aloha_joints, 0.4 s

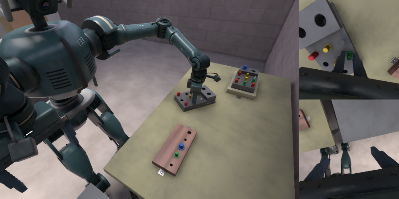R joints 125 63 -101 125 -66 98 -118, 339 -242 276, 0 0 -100, 0 -100 0, 110. L joints 87 64 -102 94 -93 75 -137, 463 370 49, 1 1 -100, 22 -98 0, 21. Torso joints 353. Base. Camera 625 -264 582, -44 63 -64, 84 54 -5
[1.515, 1.117, -1.786, 1.644, -1.625, 1.306, -2.385, 0.19, 2.178, 1.092, -1.764, 2.173, -1.146, 1.702, -2.059, 1.00, 0.353, 0.000, 0.000, 0.000]

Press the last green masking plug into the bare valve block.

[1.562, 1.114, -1.804, 1.649, -1.599, 1.336, -2.384, 0.22, 2.174, 1.094, -1.766, 2.176, -1.150, 1.698, -2.059, 1.00, 0.355, 0.000, 0.000, 0.000]
